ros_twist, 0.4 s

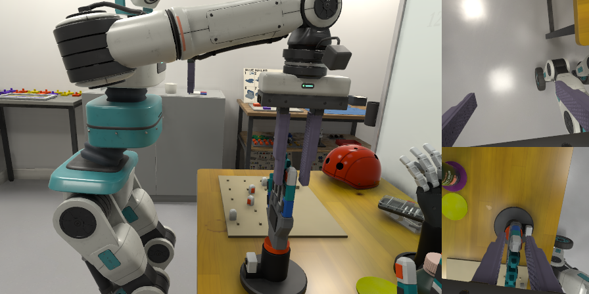R 418 -495 238, 0 1 -100, -100 1 0, 32. L 220 380 275, 0 0 -100, 0 -100 0, 128. Base. Camera 265 -973 432, 7 95 -29, 100 -5 5

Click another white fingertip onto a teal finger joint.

right_twist: {linear: {x: 0.000, y: 0.004, z: 0.058}, angular: {x: 0.00, y: 0.00, z: 0.01}}
right_gripper: {position: 0.028}
left_twist: {linear: {x: 0.000, y: 0.000, z: 0.000}, angular: {x: 0.00, y: 0.00, z: 0.00}}
left_gripper: {position: 0.128}
cmd_vel: {linear: {x: 0.000, y: 0.000}, angular: {z: 0.000}}
